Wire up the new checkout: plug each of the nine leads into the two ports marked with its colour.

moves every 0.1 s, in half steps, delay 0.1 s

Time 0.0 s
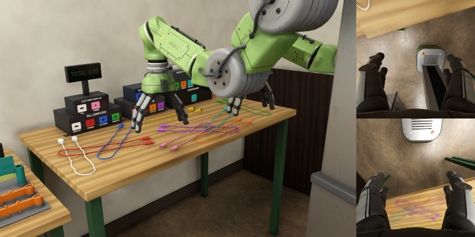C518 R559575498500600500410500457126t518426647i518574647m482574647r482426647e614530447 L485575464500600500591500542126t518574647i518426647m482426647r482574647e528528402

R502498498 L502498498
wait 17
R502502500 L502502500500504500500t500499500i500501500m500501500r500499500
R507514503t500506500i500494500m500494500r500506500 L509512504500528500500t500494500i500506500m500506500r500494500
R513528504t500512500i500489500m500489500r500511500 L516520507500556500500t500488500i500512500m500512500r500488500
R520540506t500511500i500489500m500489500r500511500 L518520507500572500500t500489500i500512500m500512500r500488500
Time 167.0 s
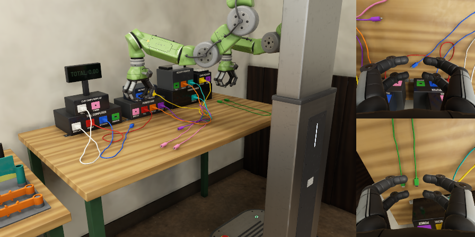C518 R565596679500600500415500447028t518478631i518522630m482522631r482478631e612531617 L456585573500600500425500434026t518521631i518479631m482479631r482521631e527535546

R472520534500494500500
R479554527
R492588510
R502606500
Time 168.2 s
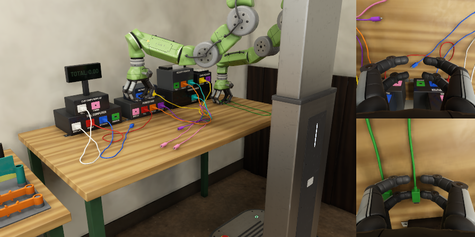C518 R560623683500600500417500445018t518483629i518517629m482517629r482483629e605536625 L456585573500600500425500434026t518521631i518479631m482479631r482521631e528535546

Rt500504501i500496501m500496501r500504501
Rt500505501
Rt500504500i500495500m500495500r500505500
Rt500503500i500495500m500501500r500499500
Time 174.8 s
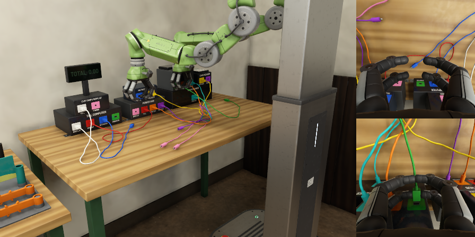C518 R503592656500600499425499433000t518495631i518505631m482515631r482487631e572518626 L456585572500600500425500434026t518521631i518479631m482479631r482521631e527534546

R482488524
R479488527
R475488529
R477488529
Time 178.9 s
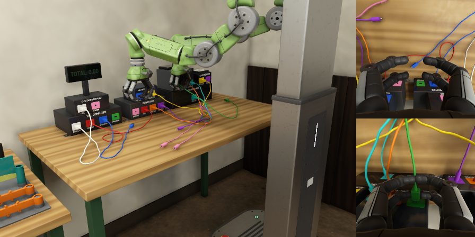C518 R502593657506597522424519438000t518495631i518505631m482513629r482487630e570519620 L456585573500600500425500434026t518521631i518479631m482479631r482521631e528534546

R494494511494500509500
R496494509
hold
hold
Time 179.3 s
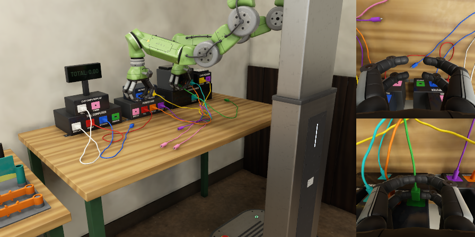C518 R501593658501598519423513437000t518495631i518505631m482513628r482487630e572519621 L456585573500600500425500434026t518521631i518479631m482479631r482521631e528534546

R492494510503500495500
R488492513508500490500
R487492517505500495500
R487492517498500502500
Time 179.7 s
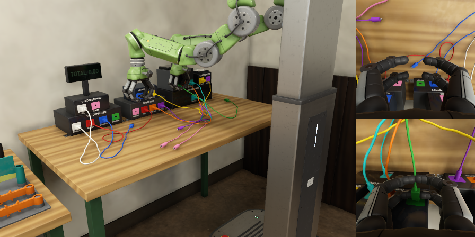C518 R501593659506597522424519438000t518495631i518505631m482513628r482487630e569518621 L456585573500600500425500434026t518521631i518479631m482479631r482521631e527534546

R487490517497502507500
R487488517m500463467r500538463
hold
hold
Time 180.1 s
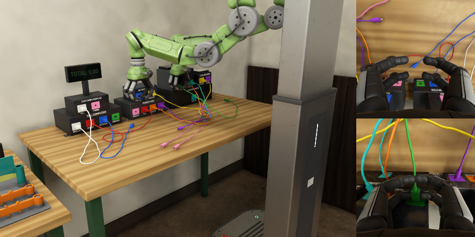C518 R500593659504598521424517437000t518495631i518505631m482513628r482487630e569518621 L457585572500600500425500434026t518521631i518479631m482479631r482521631e527534546

R494492509
R498494502
R500494502
hold
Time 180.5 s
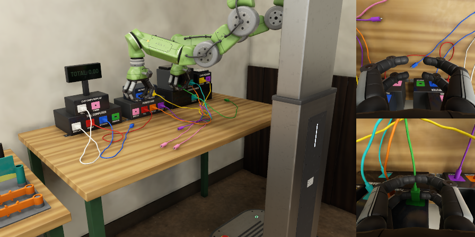C518 R500593659504598521424516437000t518495631i518505631m482513628r482487630e570518621 L456585573500600500425500434026t518521631i518479631m482479631r482521631e527534546

hold
hold
R500494502t501524478i500466463m500465471r500536468
R502496500t501511489i500481482m500478487r500523484
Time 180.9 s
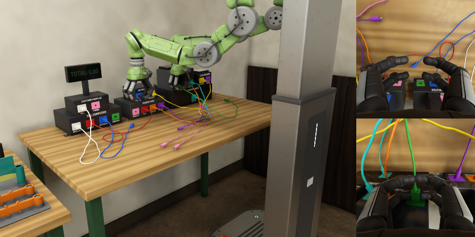C518 R500593659504598521424516437000t518495631i518505631m482513628r482487630e570519621 L456585573500600500425500434026t518521631i518479631m482479631r482521631e528534546

Rt500493498i500505497m500498500r500502498
R502496500t500486500i500515500m500507503r500493501
Rt500487500i500516499m500508502r500493500
Ri500514501m500508502r500494500
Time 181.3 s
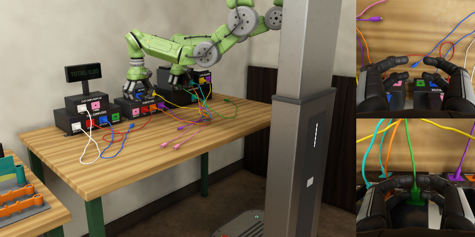C518 R500593658504598521423516438011t518485630i518512630m482516630r482483631e571519621 L456585573500600500425500434026t518521631i518479631m482479631r482521631e528534546

Rt500498501i500505501m500503501r500497500
R504498497496500501500t500501500i500500501r500499500
R507494495476496505500m500499500r500501500
R509492494459494508500
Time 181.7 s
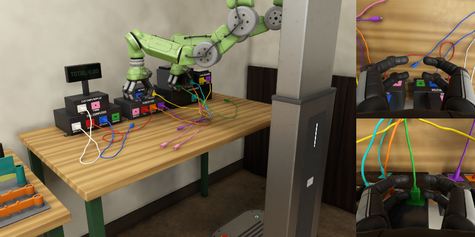C518 R500593658503598518424514437024t518480631i518520631m482521631r482479631e570518621 L456586573500600500425500434026t518521631i518479631m482479631r482521631e528534546

R508494498469496506500
Rt500502500i500497500m500497500r500503500
R504500499t500504500i500495499m500494499r500505500
Ri500495499
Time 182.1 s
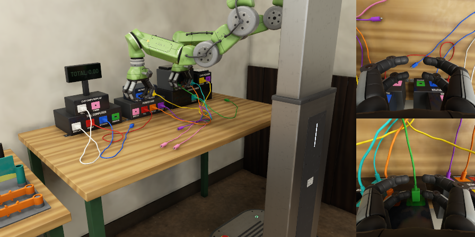C518 R501592657500600500425500434021t518482630i518518631m482519631r482482630e571517626 L456585573500600500425500434026t518521631i518479631m482479631r482521631e528534546

Rt500503500i500495500m500495500r500505500
Rt500503500i500495500m500495500r500501500
Rt500503500i500495500m500501500r500500499
Rt500503500i500495500m500501499r500500499
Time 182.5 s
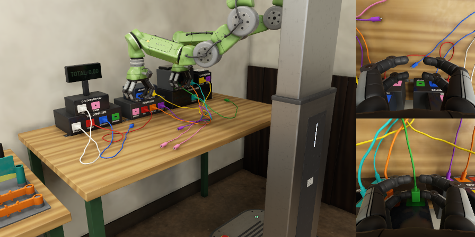C518 R501592657500600501425500434011t518486631i518513630m482514631r482484631e571517626 L456586573500600500425500434026t518521631i518479631m482479631r482521631e528534546

Rt500504500i500495500m500501499
Rt500504500i500495500
Rt500504500i500495500
Rt500504500
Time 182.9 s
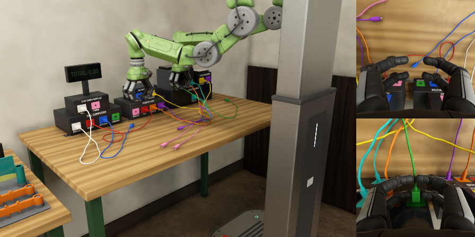C518 R501592657500600500425500434000t518490631i518507630m482516630r482484630e571517626 L456586573500600500425500434026t518521631i518479631m482479631r482521631e528534546

hold
Rt500504500
Rt500500499i500497498m500498499r500502499
Rt500505495i500489493m500489495r500511495
Rt500516487i500474479m500474483r500526483
Rt500524478i500466464m500465468r500535468
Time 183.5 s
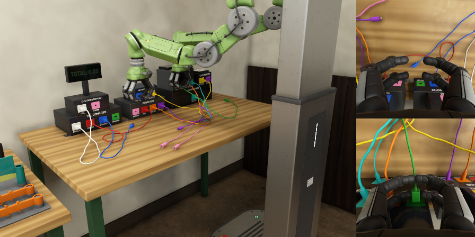C518 R501592657500600500425500434000t518493630i518505630m482514630r482485630e571517626 L456586573500600500425500434026t518521631i518479631m482479631r482521631e528534546

Rt500526476i500465460m500464464r500537464
Rm500464465r500536465
R500494502m500464467r500536467
R497492505
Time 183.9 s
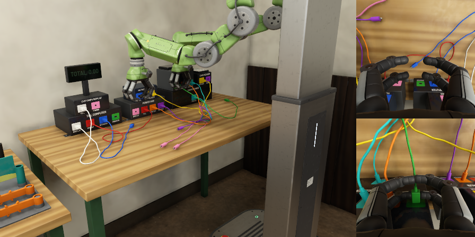C518 R501593657500600500425500434000t517494629i518503629m482513628r482487628e571517626 L456586573500600500425500434026t518521631i518479631m482479631r482521631e528534546

R495492507
R492490512
R489490515
R487488517500500502500
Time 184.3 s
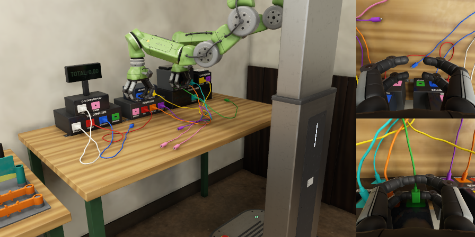C518 R501593657501600500425501434000t517494630i518504630m482513628r482487629e570516626 L456585573500600500425500434026t518521631i518479631m482479631r482521631e528534546

R487488517
R489488515
R494490509
R500492502
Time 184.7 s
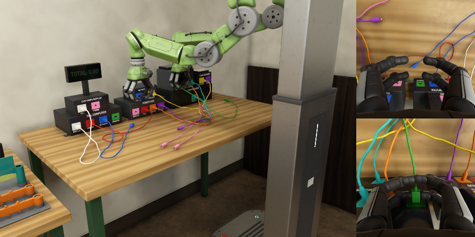C518 R501592657501600500425501433000t517494630i518504630m482513628r482487629e569515627 L457585572500600500425500434026t518521631i518479631m482479631r482521631e527534546

R500492502
hold
R500492502
hold
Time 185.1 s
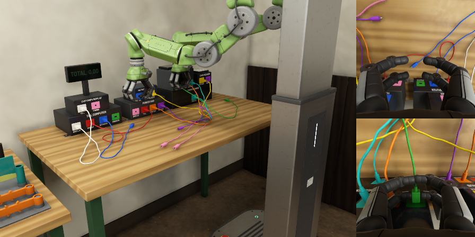C518 R501593657500600500425500434000t517494630i518504630m482513628r482487629e571516626 L456586573500600500425500434026t518521631i518479631m482479631r482521631e527534546

Rt502525478i500465461m500465468 L501498496
Rt501518484i500473474m500472478r500528478 L498498480
Rt501500495i500496492m500490494r500510494 L495498464
R498494502t500486500i500515500m500506501r500494501 L492498459500502500500
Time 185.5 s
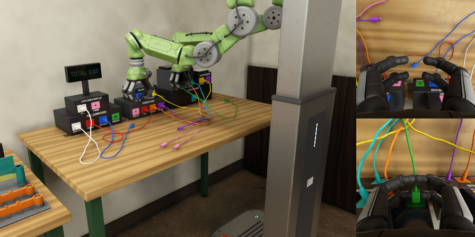C518 R501592657500600500425500434000t519494630i518504630m482513629r482487629e571516626 L456585571500600500425500434026t518521631i518479631m482479631r482521631e528535545

Rt500485502i500518502m500509502r500492502 L493498463
Rm500509502r500491502 L496498478
Rt500495501m500506501r500494501
Rm500502500r500498500 L502498500
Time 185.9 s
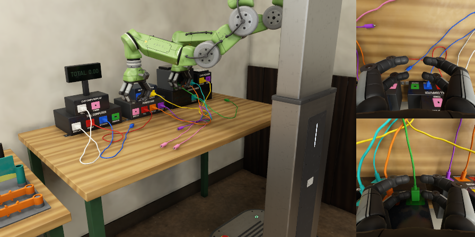C518 R501592657500600500425500434022t518480631i518518630m482520630r482480631e570516626 L454585564500600500424500435026t518521631i518479631m482479631r482521631e527535544

R506496499i500501500m500499500
R515478493m500499500
R526466485500498500500
R549480468498490500500
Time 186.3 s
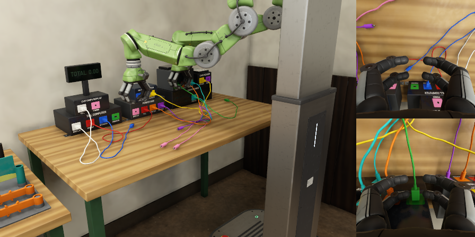C518 R501590657500600500425500434026t519479630i518521631m482521631r482479630e572516625 L454586564500600500424500435026t518521631i518479631m482479631r482521631e528535544

R571504455498476500500i500499500
R569514458500452500500t500503499i500495498m500495498r500504498
R553510469500432498500t500501500i500499500m500499500r500501500
R540508476500422498500t500504499i500494498m500494498r500506498
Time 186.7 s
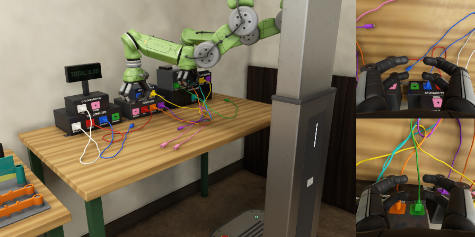C518 R513589649499600500439500421025t519479630i518520631m482520630r482479630e585522619 L454585564500600500424500435026t518521631i518479631m482479631r482521631e527535544

R535508479500420498500t500499501i500502501m500501501r500499501
R535508479500420498500t500499501r500499501
R534506477500420500500i500503501
R536504477500420500500
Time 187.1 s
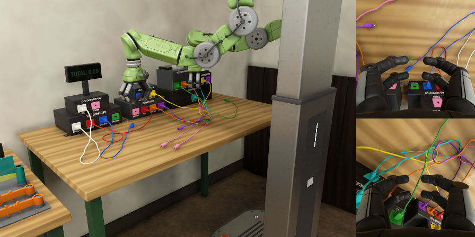C518 R521591645500600500493500400022t519481630i518519630m482518630r482481630e592527615 L454586564500600500424500435026t518521631i518479631m482479631r482521631e527535544

R538504476500420500500
R544506473500422500500
R549506470500426498500
R546504473500446498500
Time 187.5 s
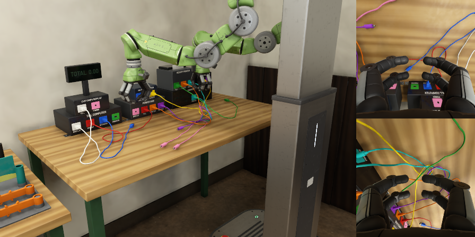C518 R529592639500600500550500413024t519480631i518520631m482520631r482480630e601531611 L454585564500600500424500435026t518521631i518479631m482479631r482521631e527535544

R538502476498466500500
R524500485498484500500
hold
hold
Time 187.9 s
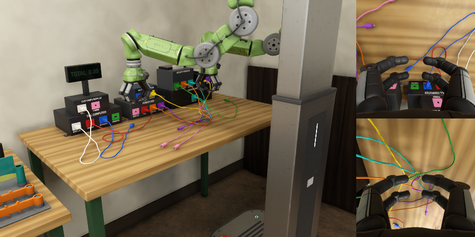C518 R536592635500600500573500431024t519480631i518520631m482520631r482480630e609533608 L454585564500600500424500435026t518521631i518479631m482479631r482521631e527535544

R502500500
hold
B501505500
B503514500
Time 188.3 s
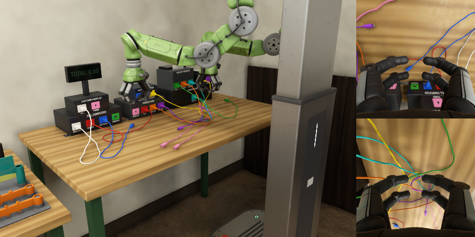C518 R536593635500600499573500431024t519480631i518520631m482520631r482480630e608532608 L454586564500600500424500435026t518521631i518479631m482479631r482521631e527535544

B505524500
B506533499
B507541499
B509548500
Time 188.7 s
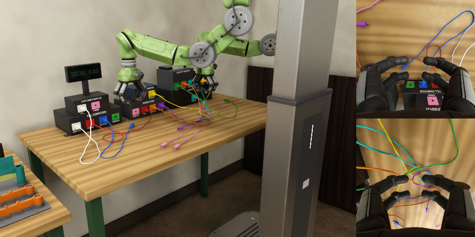C518 R529592631500600499572500431024t519480631i518520631m482520631r482480630e600532603 L447585560500600499424499435026t518521631i518479631m482479631r482521631e519535539

B510553500
B511557499
B511558499
B511557500
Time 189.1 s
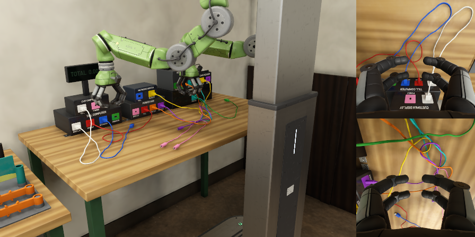C518 R509593619500600499572500431024t519480631i518520631m482520631r482480630e581532592 L426585548500600500424500435026t518521631i518479631m482479631r482521631e500535528

B511556500
B510553499
B509547499
B507540500
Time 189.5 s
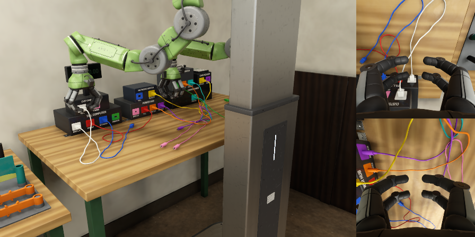C518 R487593607500600500572500431024t519480631i518520631m482520631r482480630e560532580 L405586536500600500424500435026t518521631i518479631m482479631r482521631e478535516

B506532500
B504523500
B503513500
hold
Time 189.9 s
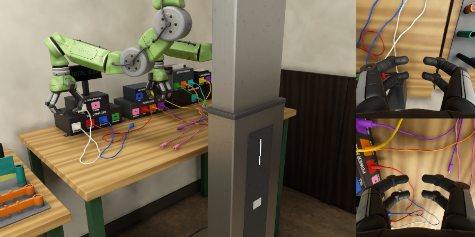C518 R474593599500600500572499431024t519480631i518520631m482520631r482480630e547532572 L392586529500600500424500435026t518521631i518479631m482479631r482521631e466535509

hold
hold
hold
hold
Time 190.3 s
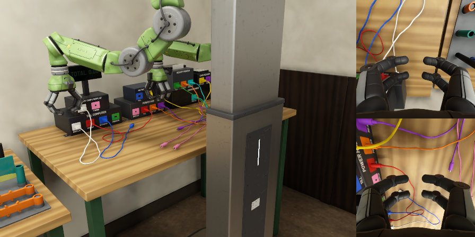C518 R474593599500600499572500431024t519480631i518520631m482520631r482480630e546532572 L392585529500600500424500435026t518521631i518479631m482479631r482521631e465535508

hold
hold
hold
hold
